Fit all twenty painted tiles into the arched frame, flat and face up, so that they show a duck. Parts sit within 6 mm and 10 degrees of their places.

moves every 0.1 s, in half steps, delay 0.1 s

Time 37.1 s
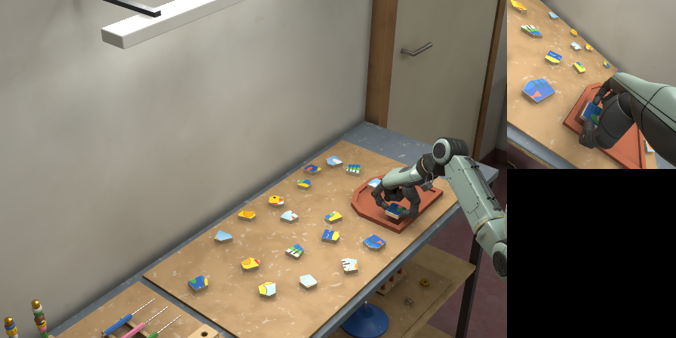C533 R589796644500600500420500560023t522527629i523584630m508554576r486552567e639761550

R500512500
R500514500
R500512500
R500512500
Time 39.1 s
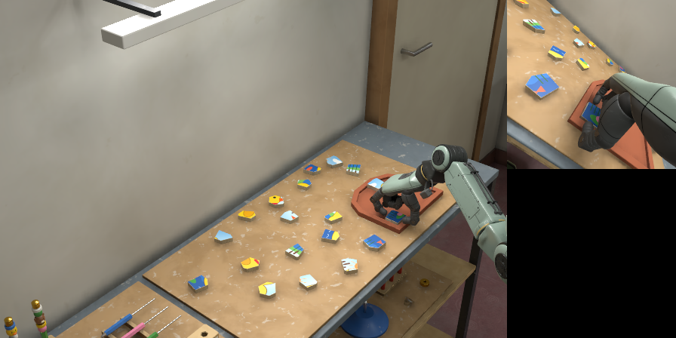C533 R589801643500600500420500560029t522523629i523589631m508553583r487549575e640760548

Rm500499505
Ri499500500r500500502
hold
R500496500m500500501
R500478500
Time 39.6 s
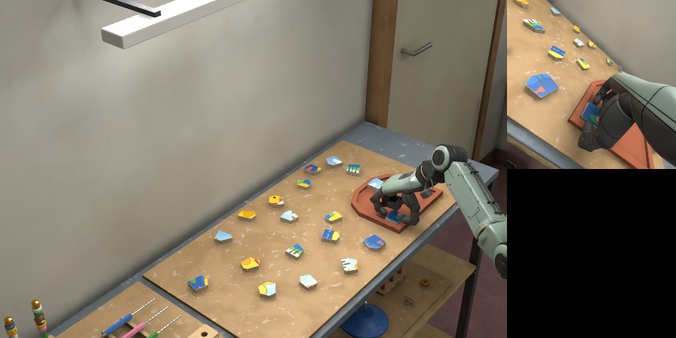C533 R589801643500600500420500560029t522523629i522589631m508552589r486548580e640760548

R496462498i500501500
R475462496500504500500
R451470493500508500500
R427480493500510500500
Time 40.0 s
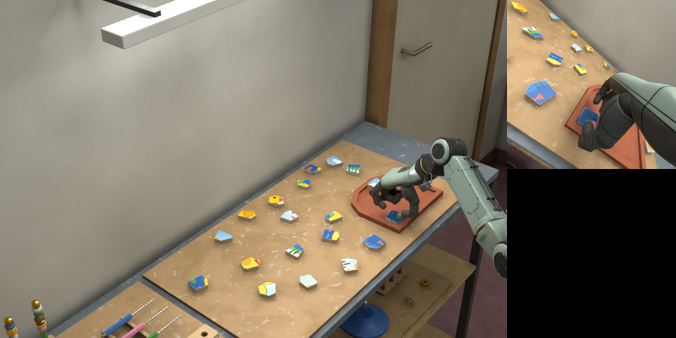C533 R586795642500600500421500561029t522523629i522589631m508552590r486548580e640761550

R411488492500514500500
R401494489500516500500
R398496487501516502500
R394496489501516502500
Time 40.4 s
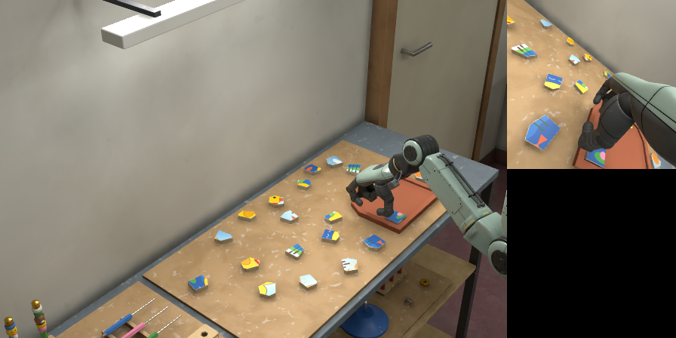C533 R568791641501600500427501569029t522523629i522590631m508552590r486548580e639761556

R389496488500518503500
R386498487500518503500
R386500487501518502500
R385500486501518502500
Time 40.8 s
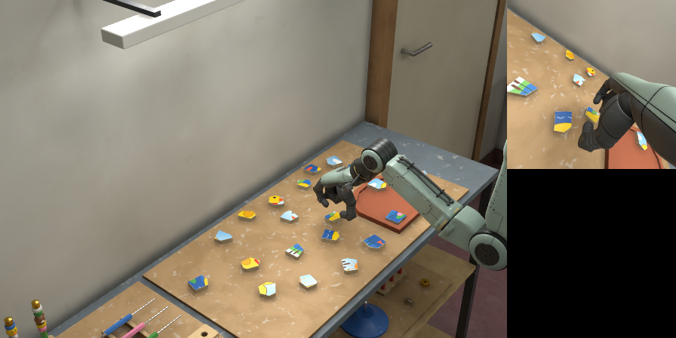C533 R543791638501600500437500578029t522523629i522590631m508552590r486548580e629760565

R385500486500518500500
R386500487500518500500
R386500487500518503500
R388500486500518503500
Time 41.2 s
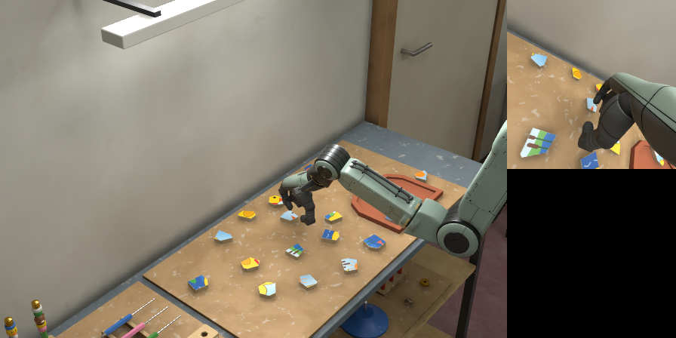C533 R518791635501600500449501586029t522523629i522590631m508552590r486548580e610756573

R389502488501518502500
R394504489501516502500
R404504489501514502500
R415504491501514502500
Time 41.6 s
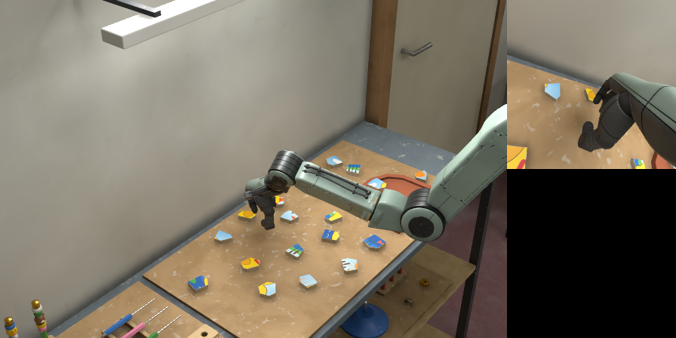C533 R493792632501600500462500592029t522523629i522590631m508552590r486548580e588747577

R429510494500512503500
R441516495500510503500
R463512497
hold
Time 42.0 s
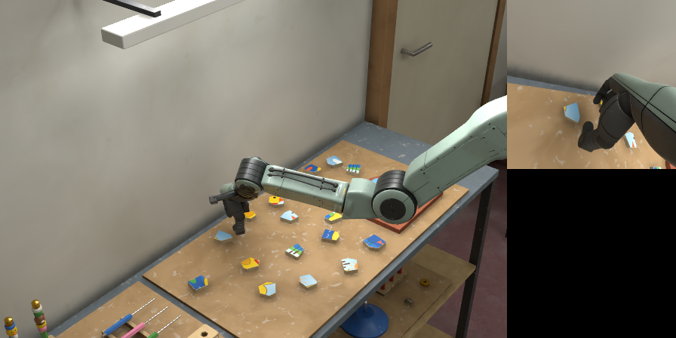C533 R476794630500600500471500596029t522523629i522590631m508552590r486548580e572735578

R502502503500500500500
hold
R501500502
hold
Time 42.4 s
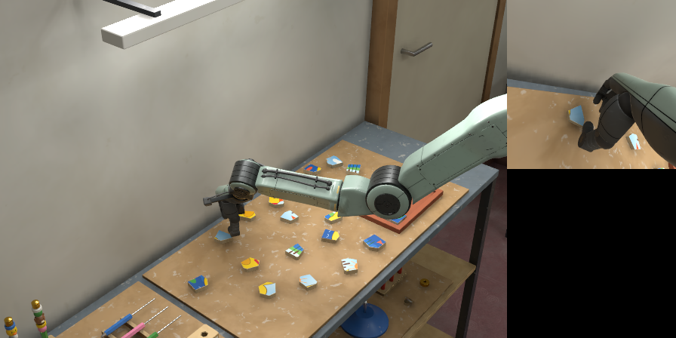C533 R475794630500600500471500596029t522523629i522590631m508552590r486548580e570733578

R490508497
R478516493
R475520493
R481522494
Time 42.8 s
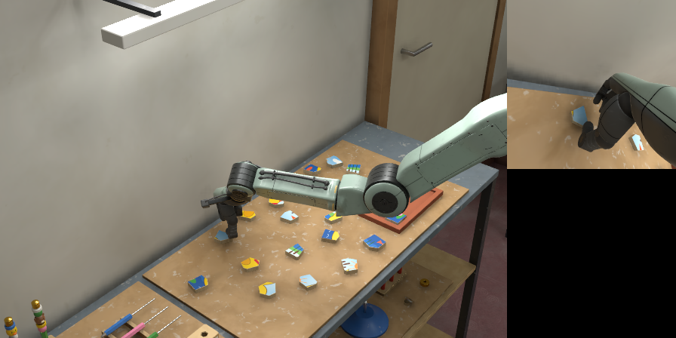C533 R472796630500600500471500596029t522523629i522590631m508552590r486548580e567731578

R490522497
R499520498
R500514500t500503500i500496500
R500506500t500504500
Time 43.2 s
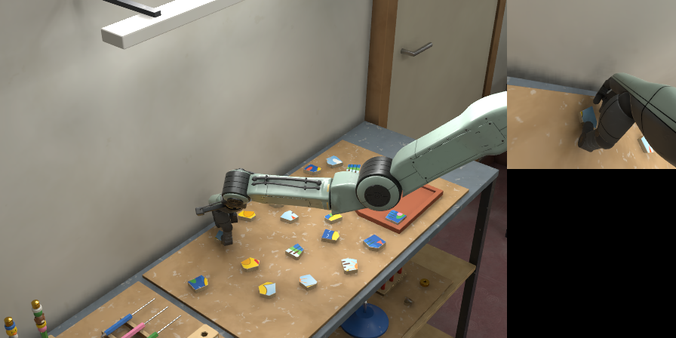C533 R470801629501600500471500596029t522523629i522590631m508552590r486548580e564727579

R500502500i501495500
Rt500505500i501495500
Ri501495500
Rt500500499i500499499
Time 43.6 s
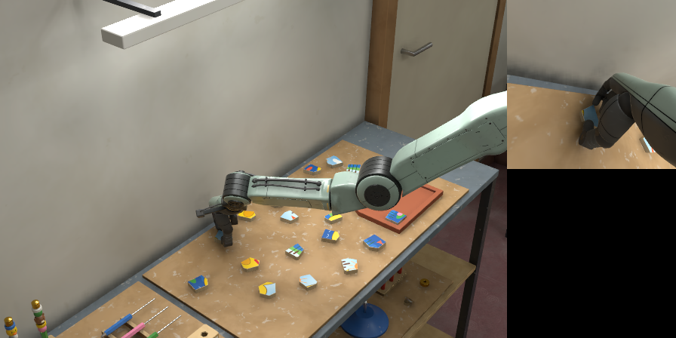C533 R470802629500600500471500596023t522526629i523585631m508552590r486548580e564727579

Rt500503498i500496498m500500498r500500498
Rt501505497i501495497m500499496r500500496
hold
R500496500t500506498i501493498m500500496r500500496
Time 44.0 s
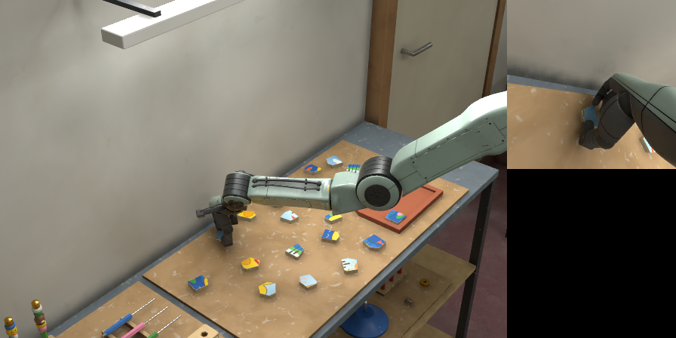C533 R470802629500600500471500596023t522526629i522585630m508552588r486549578e564727579

R500492500m500500496r500500497
R500482500m500500496r500500497
R501474502m500500496r500501497
R515468507500496500500
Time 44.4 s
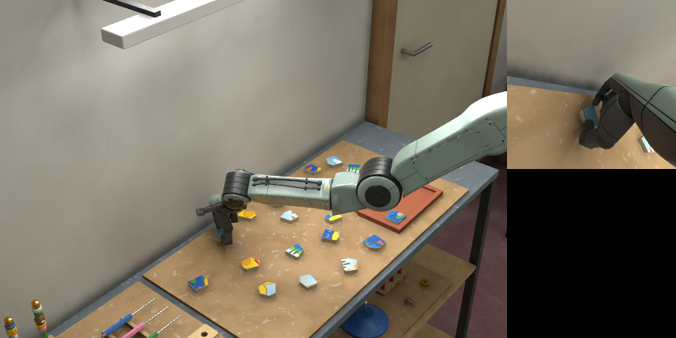C533 R470800629500600500471500596022t522527629i522585631m508552583r486549573e564728579

R534468517500492500500m500500496r500501497
R557476528500488500500
R571484538500484500500m500501497r500501497
R580492541499480498500
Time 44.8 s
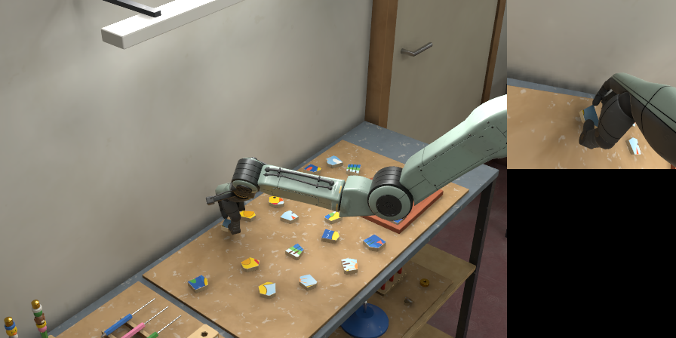C533 R477794633500600501466499594022t522527629i522585631m508552578r486550570e573736579

R589494547499478498500
R596498550500478500500m500502499r500501499
R600498552500478500500
R600498552500476500500
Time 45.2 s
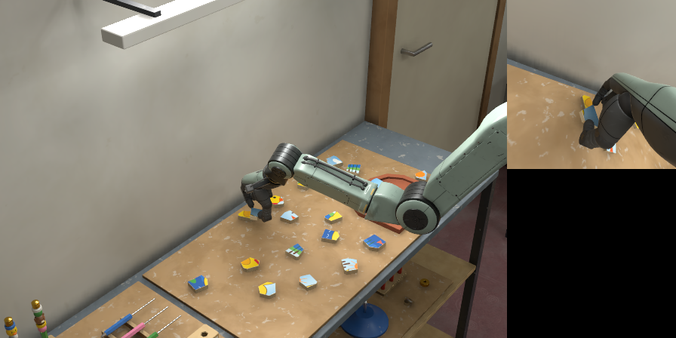C533 R496792642500600500451500587023t522527629i522585631m508553576r486551568e591748581

R600500552500476500500
R600502552499478498500
R599500550499478498500
R599500550500476500500
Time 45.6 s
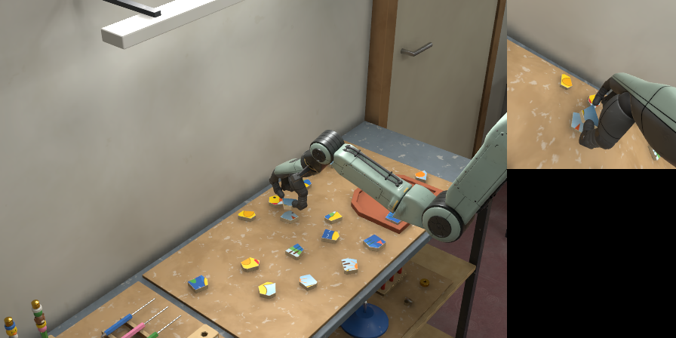C533 R518792654500600500436500577024t522527629i522585631m508555576r486551567e607754582

R600500552500476500500
R600502552500476497500
R597500551500478497500
R597502551499478498500
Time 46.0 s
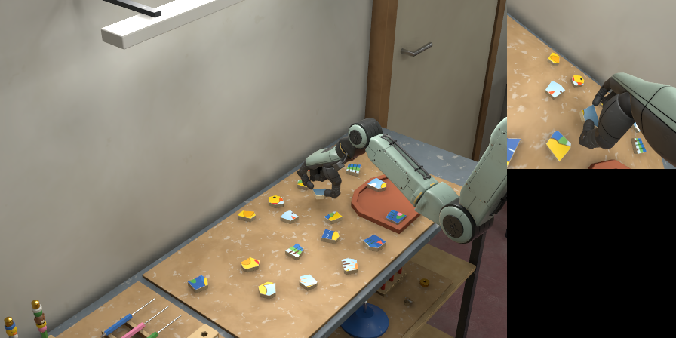C533 R541792665500600500423499564024t522527629i522585631m508555576r486551567e618756583

R597502551499476498500
R600500552500476500500
R600502552500476500500
R597502551500478497500
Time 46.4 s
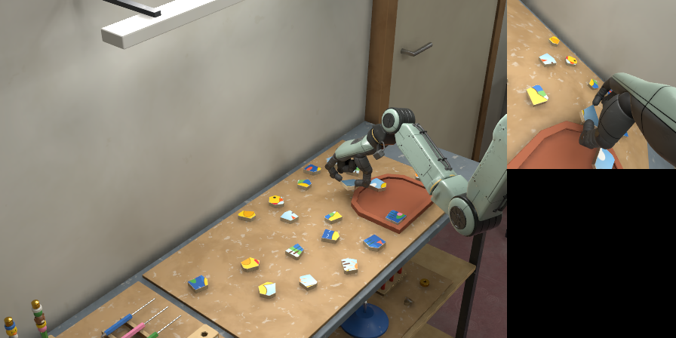C533 R563792676499600500413499549024t522527629i522585631m508555576r486551567e624756589

R596504550500478497500
R589506547499478498500
R570508536499484498500
R547508525500490500500
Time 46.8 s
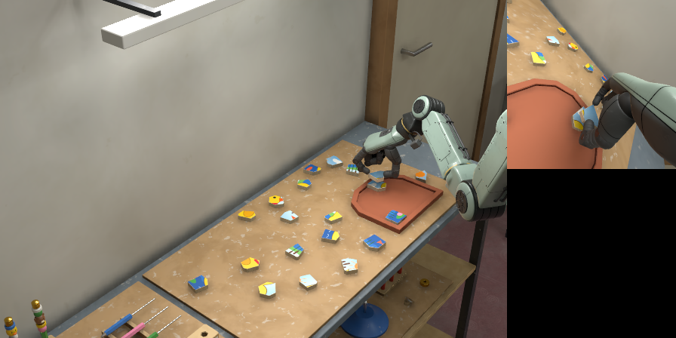C533 R584793687499600500406499533024t522527629i522585631m508555576r486551567e630752599

R522506511502494499500
R506502501500498497500
hold
hold
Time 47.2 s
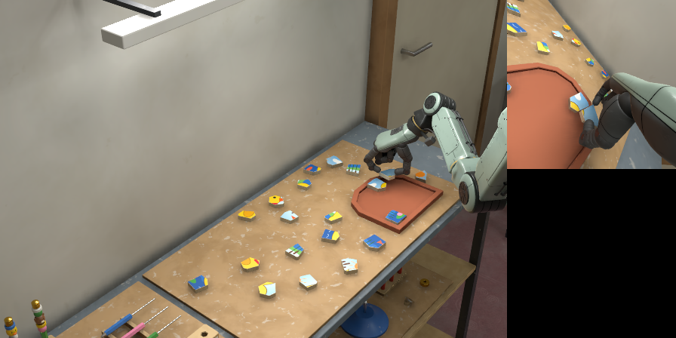C533 R590794690500600500404500528024t522527629i522585631m508555576r486551567e632751603

R502504499500502500500
R502510499500504500500
R502514499
R499514498
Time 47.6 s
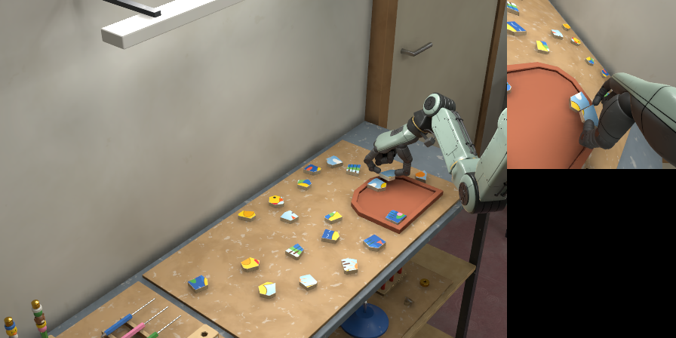C533 R591795690500600500404500529024t522527629i522585631m508555576r486551567e632751602

R500512500
R500512500
R497510502
R492506503
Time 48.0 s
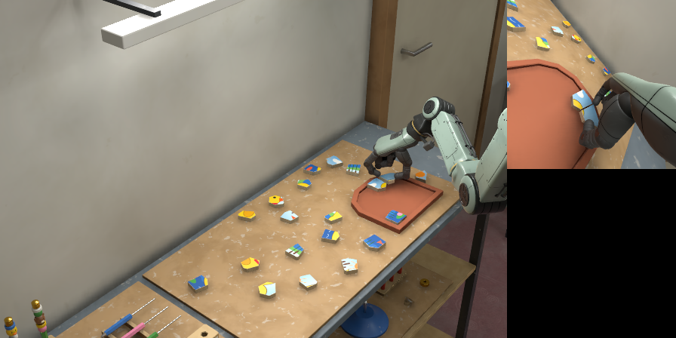C533 R591798690500600500404500530024t522527629i522585631m508555576r486551567e632751601

R492502503
R494500502t501504499i501494498
Rt500501500i500498500
Rt500499500i500501500
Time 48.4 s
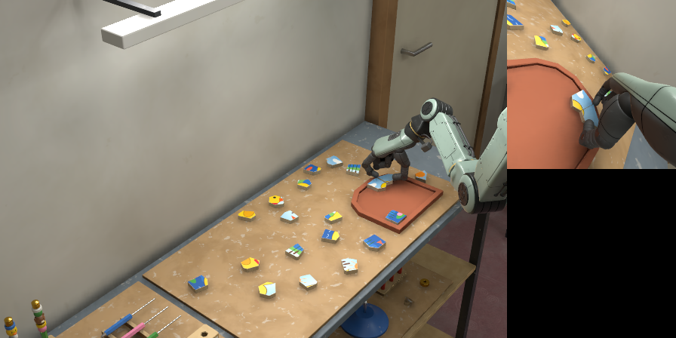C533 R589799691500600500405500530024t522527629i522585631m508555576r486551567e631751602

hold
Rt500499500i500502500
Rt499496500i499504500m500499505r500498504
Rt500497500m500498508r500499506
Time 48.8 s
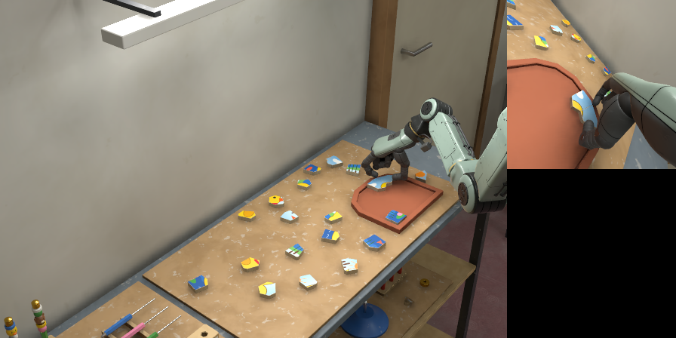C533 R589799691500600500404500530025t522526629i522586631m508555576r486551567e631751602

Rm500498508r500499506
Rm500499506r500499506
Rm500500505r500499505
Rm500500504r500499505
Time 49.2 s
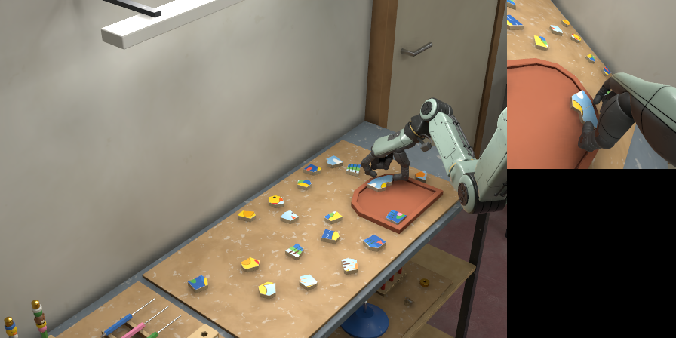C533 R589799691500600500404500530029t522523629i522589631m508552585r486550574e631751602

Rm500500503
hold
R500498500
R500488500
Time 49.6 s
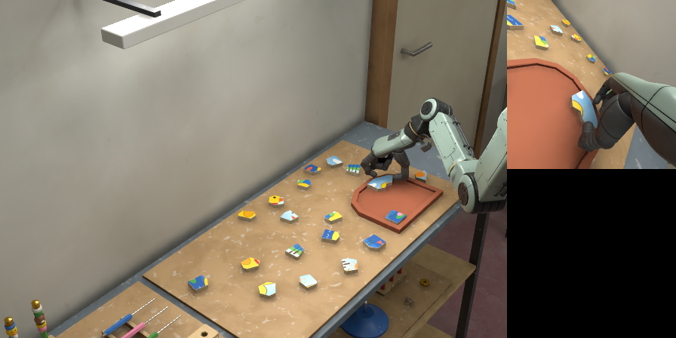C533 R589799691500600500404500530029t522523629i522589631m508552589r486549579e631751602

R497476502t500501500
R486468515t499501500
R473470531t499503500i500497499m500500498r500500498
R455478551t500501500i500498500m500500501r500500501
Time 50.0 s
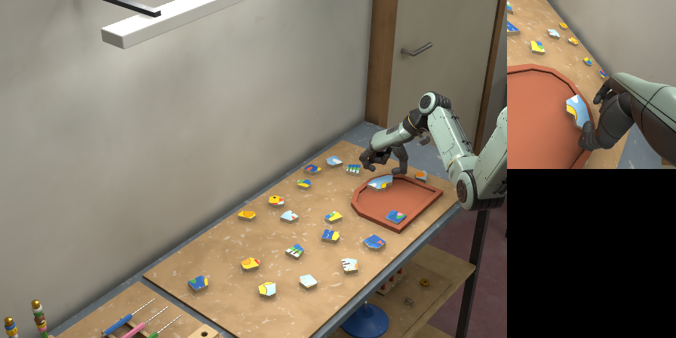C533 R587794693500600500404500530028t522524629i522589631m508552589r486549579e630750604

R442488563t500503499i500498499m500500501r500500501
R438496568500498500500t501500500
R443504565
R452510551t500499500i500501500
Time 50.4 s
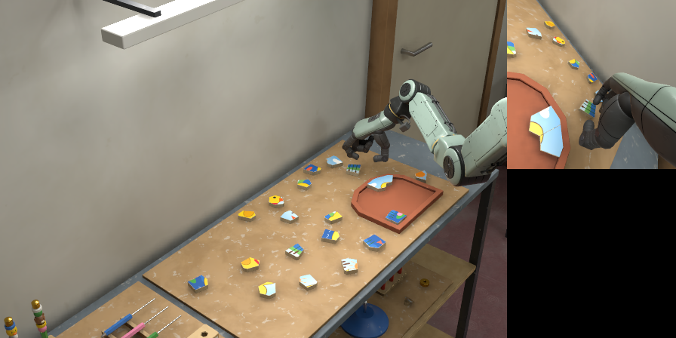C533 R575792707501600499404501529025t522526629i522587630m508552590r486549580e624741618

R468514535
R484510516
R496504505
hold
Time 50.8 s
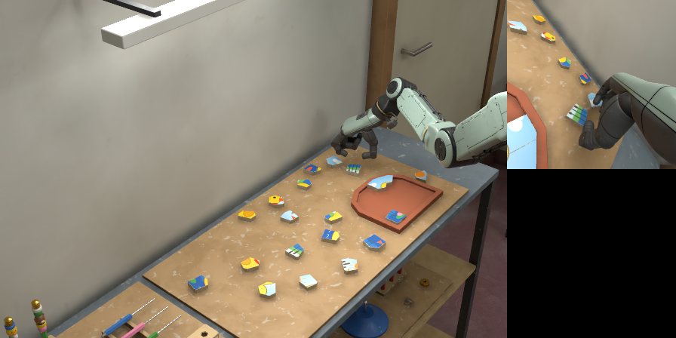C533 R569794713501600499404501529026t522525629i522588630m508552590r486549580e620733626

hold
R495510486
R490520473
R493524473
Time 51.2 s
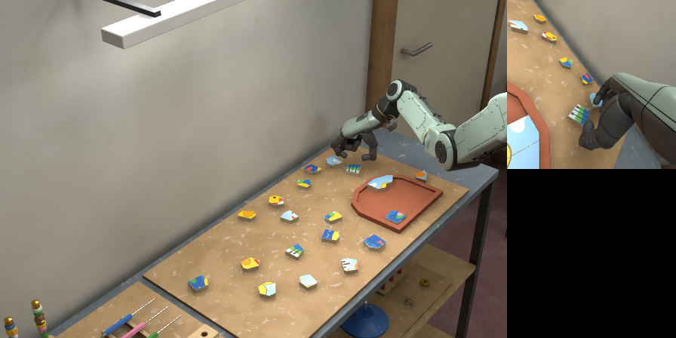C533 R568796711500600500404500529026t522525629i522588630m508552590r486549580e620734625

R496522483
R498522494
R499520498t500502500i500499500
R500512500t500505500i500496500
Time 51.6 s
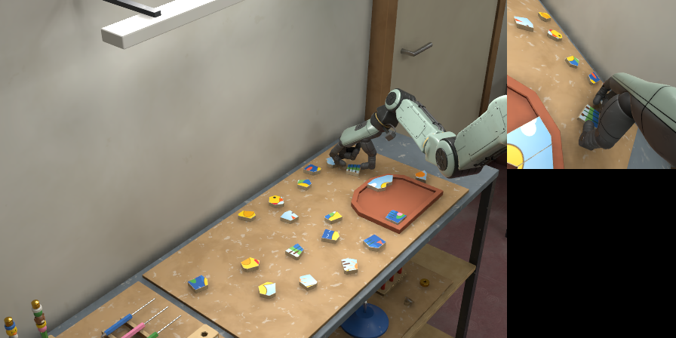C533 R567801708500600500404500529026t522525629i522588630m508552590r486549580e620737622

R500506500
Ri500496500
Rt500502500i500496500
Ri500496500
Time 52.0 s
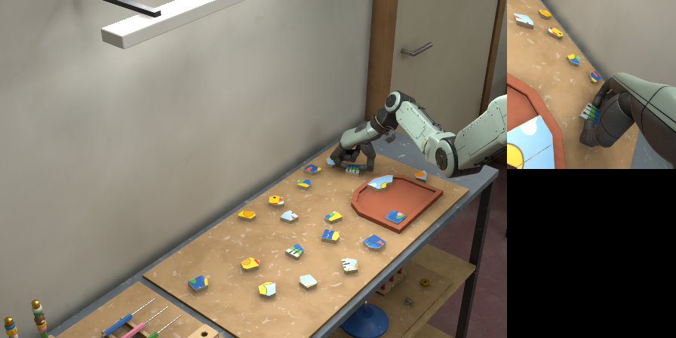C533 R567802708500600500404500529019t522530629i523583630m508552590r486549580e620737622

Rt500498500i500499500
Rt500500499i500498499m500500498r500500498
Rt501503498i501496498m500499496r500500496
Rt501506498i501494498
R500494500m500500496r500500496
R499488498m500500496r500500497
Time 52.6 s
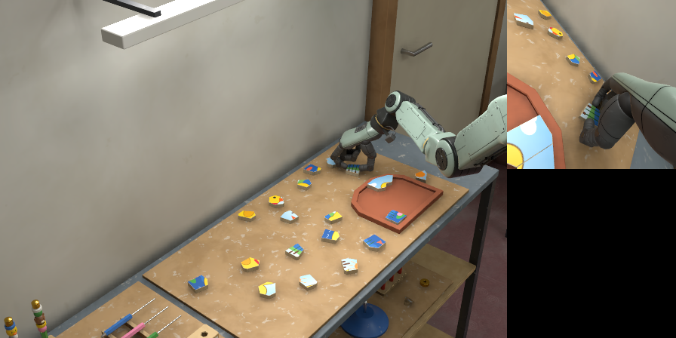C533 R567802708500600500404500529018t523530628i523582630m508551586r486549577e620737622

R499480498m500500496r500500497
R500472497m500500496r500501497
R502468489500512500500
R505468477500526500500t499505498m500500496r500501497
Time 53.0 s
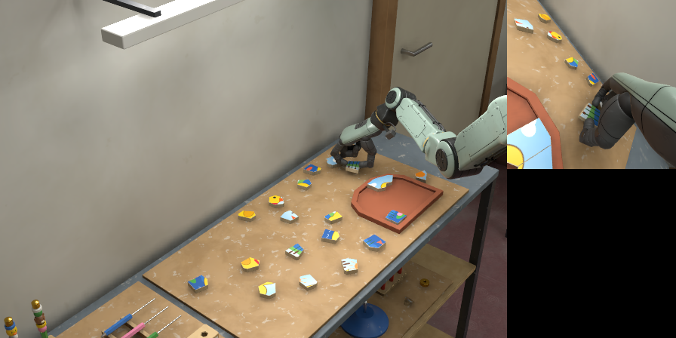C533 R567798708500600500404500529018t523530629i523582630m508552581r486549573e620738621

R508476463500536500500
R511486456500544500500m500501497r500501497
R511494450500550500500
R511496446500554500500
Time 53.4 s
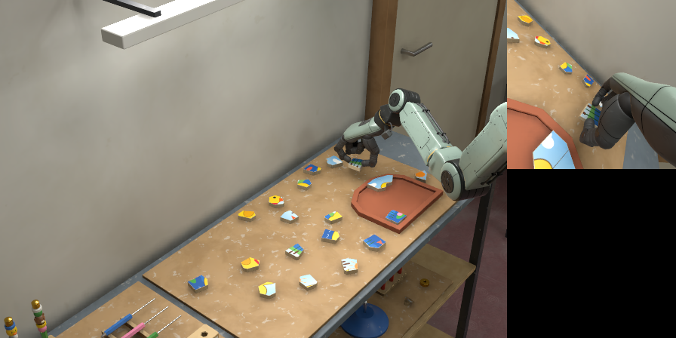C533 R569793701500600500415500553018t522530629i523582630m508552577r486550569e622747608

R511496443500556500500m500502499r500501499
R511498443500558500500
R511500443499558498500
R511500443499558498500
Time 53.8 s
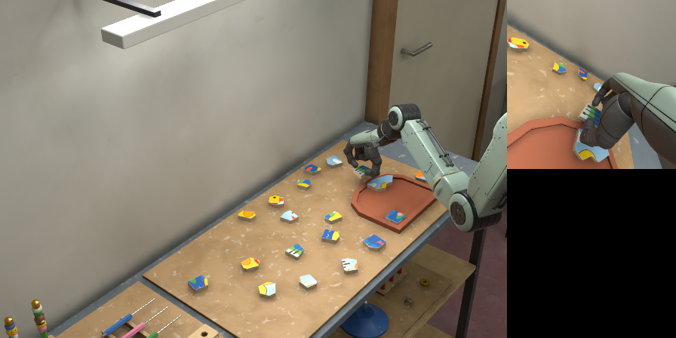C533 R572792688499600500445499583019t522530629i523582630m508554576r486551568e625756588

R511502443499558498500
R513502442499558498500
R513502442499558498500
R511502443499558498500
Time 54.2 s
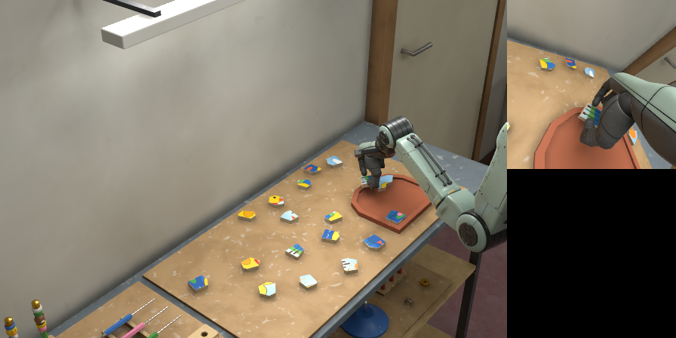C533 R574792676499600500487500599020t522530629i523582630m508554576r486552568e626759576

R511504443499558498500
R511504443499560498500
R511506443497558500500
R511506446497556500500
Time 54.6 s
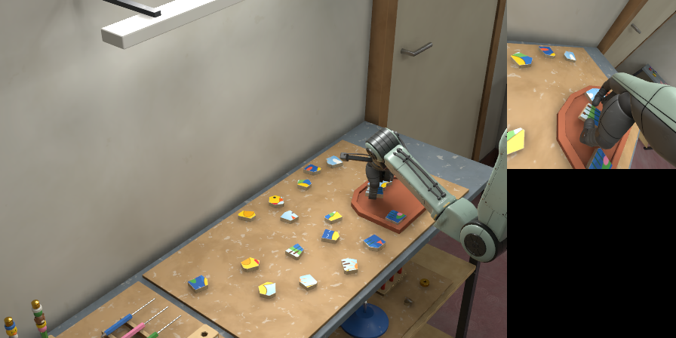C533 R577792663499600501532499595020t522530629i523582630m508554576r486552568e627760570

R510508451498550497500
R506512464496538498500
R504512478496522498500
hold
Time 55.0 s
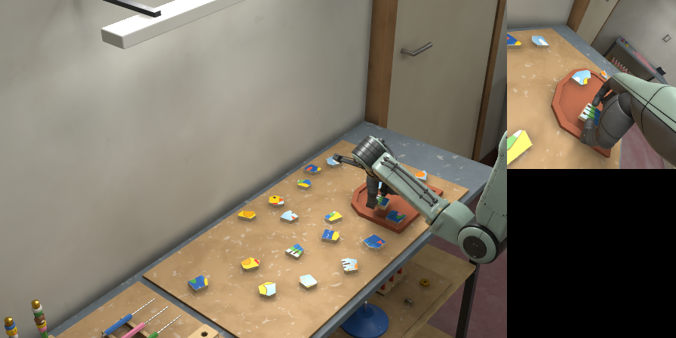C533 R580794653499600501564499577020t522530629i523582630m508554576r486552568e625760570

hold
hold
R499506498498502501500
R499510498498504501500
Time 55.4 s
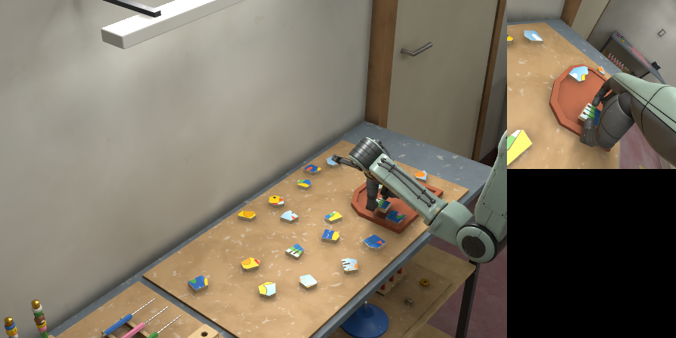C533 R580794651500600500566500575020t522530629i523582630m508554576r486552568e624760570

R499514498
R500514500
R500512500
R500512500
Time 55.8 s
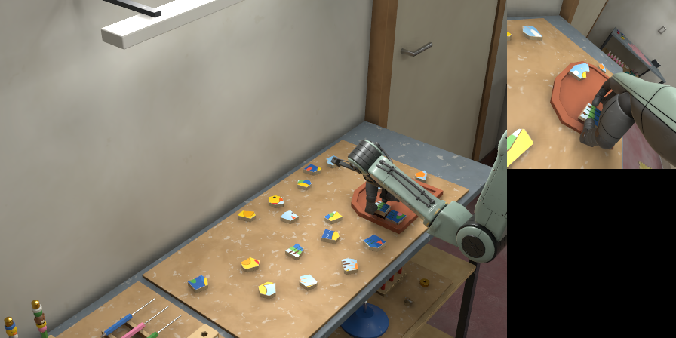C533 R580797651500600500568500574020t522530629i523582630m508554576r486552568e624760570

R500512497
R501512494
R501506494
R501502494t500504499i501495498
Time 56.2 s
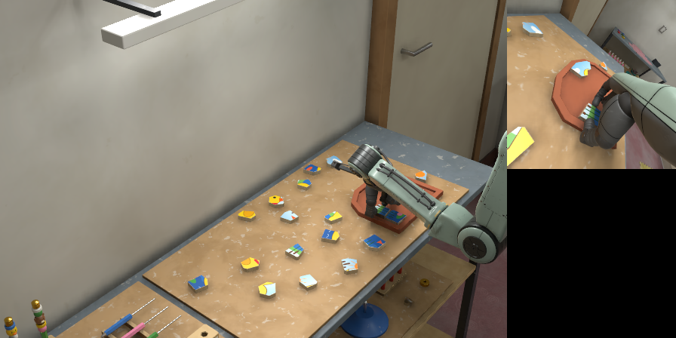C533 R580800651500600500568500574020t522530629i523582630m508554576r486552568e625760569

Rt500501500i500498500
Rt500499500i500501500
hold
Rt500498500i500501500
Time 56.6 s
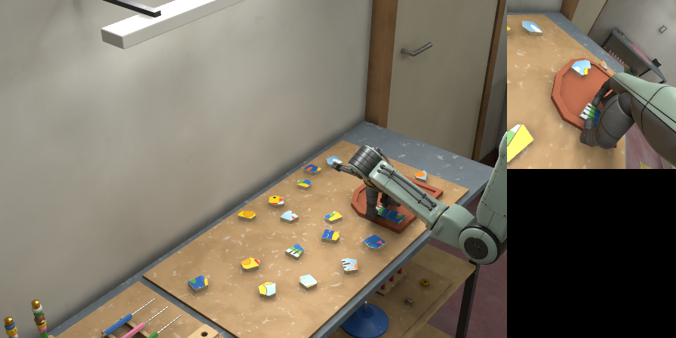C533 R580800650500600500568500574020t522530629i523583631m508554576r486552568e625760569

Rt500498500i500501500
Rt500498500i499502500
Rm500499503r500499502
Rm500498508r500498506
Rm500498509r500499506
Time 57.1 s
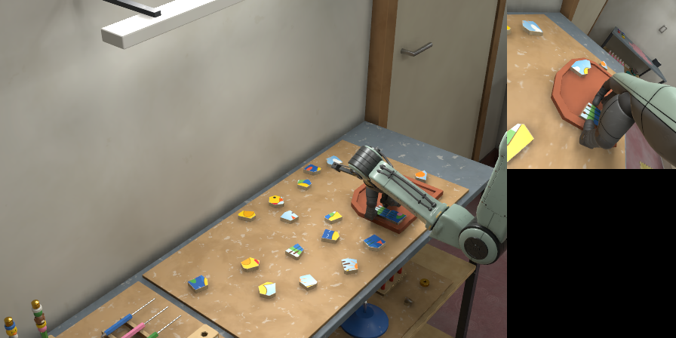C533 R580800650500600500568500574023t522527629i522585631m508554576r486551568e625760569

Rm500499509r500499507
Rm500500506r500499506
Rr500499505
R500498500r500499503
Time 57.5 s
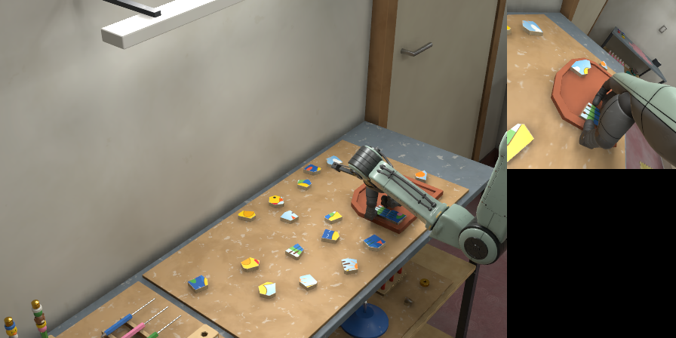C533 R580800650500600500568500574023t522527629i522585631m508552588r486549577e625760569

R500486500m500500501
R497474500t500498500i500502500
R479468488502494499500
R456468475502486499500
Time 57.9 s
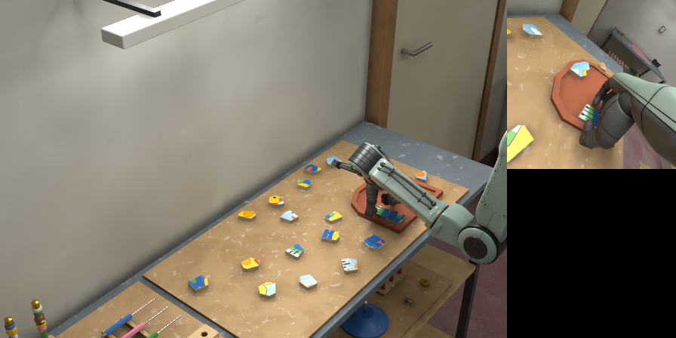C533 R579797650500600500568500574023t522527629i522586631m508552589r486548579e625760569

R431476461500476500500
R411484450498470501500
R400490445498468501500
R399494444500468500500
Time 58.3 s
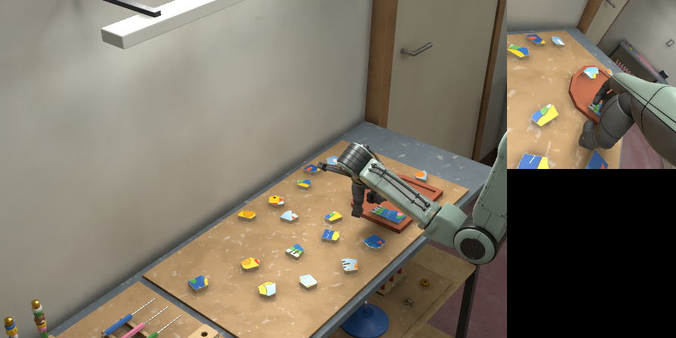C533 R565792642500600501555500584026t522525629i522587631m508552589r486548580e621759569

R402498444500468500500
R402500444498468501500
R402500444498468501500
R400500445498468501500
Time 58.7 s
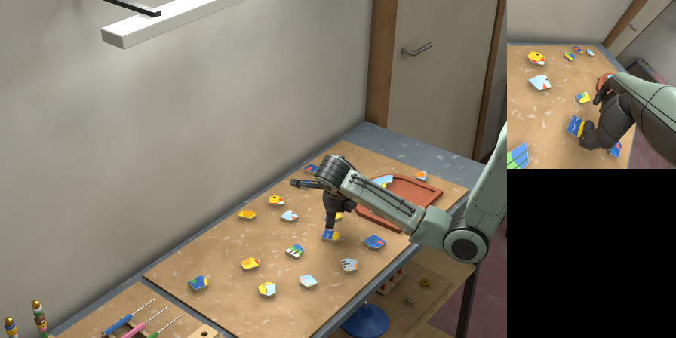C533 R543791630501600501533499594026t522525629i522587631m508552589r486548580e614758568

R400500445498468501500
R400500445498468501500
R400500445497468502500
R400500445497468502500
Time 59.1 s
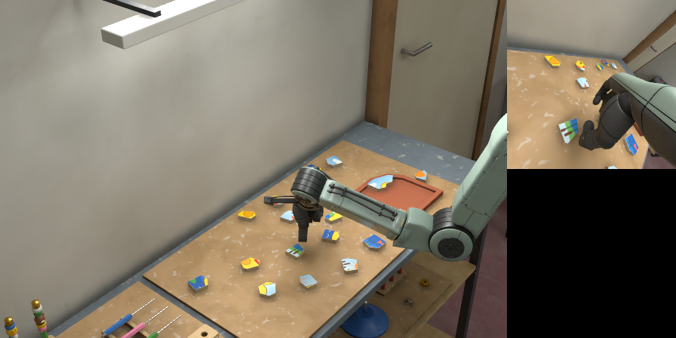C533 R521791617501600501509499600026t522525629i522587631m508552589r486548580e603755567

R400500445500468503500
R400500445500468503500
R400502445500468503500
R400502445500468503500
